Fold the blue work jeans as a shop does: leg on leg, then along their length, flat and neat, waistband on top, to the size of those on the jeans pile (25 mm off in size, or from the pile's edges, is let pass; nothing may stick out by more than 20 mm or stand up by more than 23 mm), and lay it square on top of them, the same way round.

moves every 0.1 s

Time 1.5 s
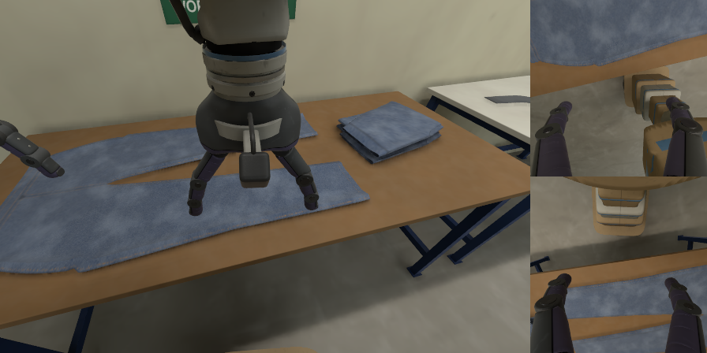C545 R500558289500600500400500493126t500426646i500574647e555485269 L423545291500600500600500507126t500575646i500426647e404481239 E496544

R501499499t500501500i500499500 L501499499t500499500i500501500
R505499501501497500500t500503501i500495502 L499499501501500500500t500497501i500505502
R510500506502493500500t500508503i500488504 L497500504502499500500t500492503i500512504
R513500509503489500500t500504501i500494502 L495501505503499500500t500496501i500506502
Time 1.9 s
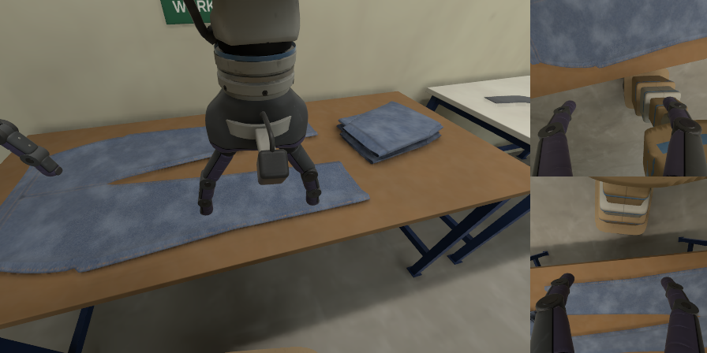C545 R503558291500600502401500486119t500431648i500566649e556485269 L422546292500600502600500508119t500569648i500433649e403481239 E496544

R514500509503488500500t500510502i500485503 L495502506503499500500t500490502i500515503
R515500509504488500500t500501500i500498500 L494502506504499500500t500499500i500502500
R515501510504488500500t500513502i500480502 L494502506504499501500t500487502i500520502
R515500510503488499500t500498499i500504499 L494501506503499501500t500502499i500496499
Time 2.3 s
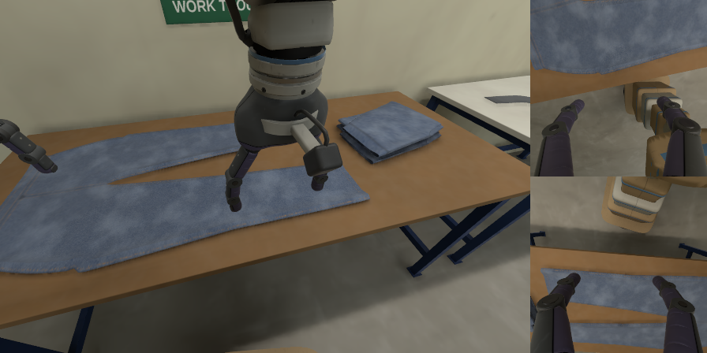C545 R508558295499600506405501470104t500437649i500557651e562484270 L419547295500600506600500509104t500563649i500442651e400483239 E496544

R516500511503487499500t500507500i500492500 L493502507503499500500t500494500i500508500
R516500511504487499500t500491496i500515495 L493502508504499500500t500509497i500486496
R515500511504487499500t500494497 L493502507504499501500t500506497i500488496
R516501511504487498500i500511497 L493502507504499501500i500489496
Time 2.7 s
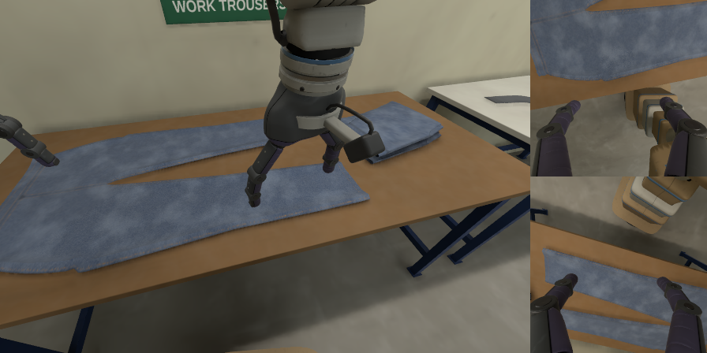C545 R515559302499599512414505449115t500434646i500565648e567483270 L415549299499599512599500511115t500567647i500435648e397484239 E496544

R517501511504486498500t500500499i500502498 L493502508504498501500t500500499i500498498
R517500511504486498500t500501500 L493502508504498501500
R517500512504486498500t500502500i500500499 L493502507504499501500t500497500
R518501513505486497500t500502500i500499500 L492503508504499500500i500501500
